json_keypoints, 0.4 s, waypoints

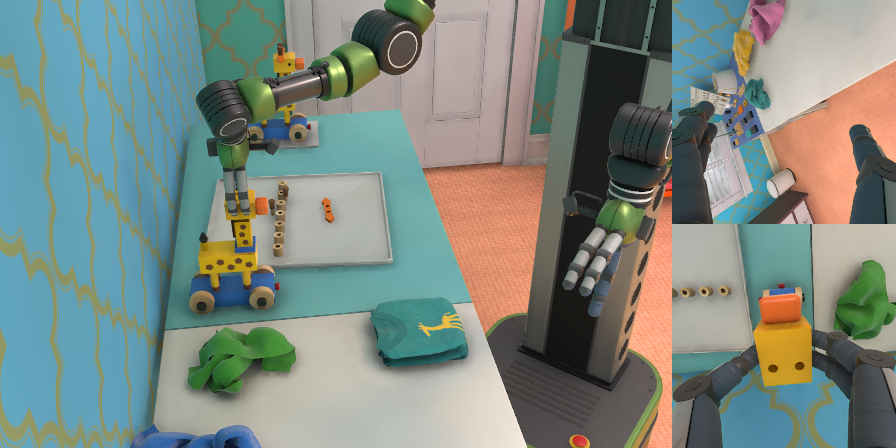R 605 -454 237, 0 1 -100, 75 66 1, 40, tips 0 -28 144, 12 29 146, -12 29 146. L 600 221 317, 75 0 -66, -66 0 -75, 126, tips 0 75 145, 12 -74 147, -12 -74 147. Base. Camera 1478 479 1029, -65 -52 -56, -61 79 -4
{"right": {"points": [605.3, -455.2, 357.5, 582.7, -473.5, 237.3, 627.5, -434.1, 237.7], "thumb": [0.0, -27.8, 144.4], "index": [11.5, 29.0, 146.4], "middle": [-11.5, 29.1, 146.2]}, "left": {"points": [509.8, 221.3, 396.6, 551.1, 221.4, 262.4, 648.0, 221.2, 371.7], "thumb": [0.0, 75.2, 145.4], "index": [11.5, -74.1, 146.5], "middle": [-11.5, -74.1, 146.5]}, "base": [0.0, 0.0, 0.000]}

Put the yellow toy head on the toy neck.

{"right": {"points": [605.5, -455.5, 341.3, 588.2, -469.0, 221.1, 622.1, -439.1, 221.4], "thumb": [0.0, -4.1, 135.5], "index": [11.5, 7.1, 139.6], "middle": [-11.5, 8.1, 140.2]}, "left": {"points": [510.0, 221.2, 396.5, 551.3, 221.3, 262.3, 648.2, 221.1, 371.6]}, "base": [-0.2, -0.1, 0.000]}
